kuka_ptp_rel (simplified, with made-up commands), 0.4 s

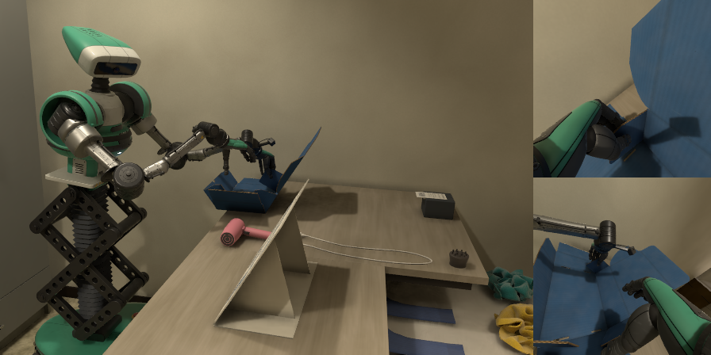R joints 57 16 -47 97 51 -64 1, 534 95 992, 15 25 -96, 54 79 29, 96, tips 15 -12 123, 21 105 124, 4 107 125, -12 107 121, -28 103 103. L joints 37 20 -9 84 -16 -91 76, 608 398 880, 23 4 -97, -27 -96 -10, 0, tips 18 -41 123, 22 -55 126, 4 -49 123, -12 -47 122, -28 -49 109. Torso joints 258. Base. Camera 985 -1706 1462, -18 95 -27, 98 19 3

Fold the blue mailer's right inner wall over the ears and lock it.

R: PTP_REL {A1 -12.28, A2 13.09, A3 9.99, A4 4.53, A5 18.04, A6 10.94, A7 -20.67}
R: GRIP(95.4)
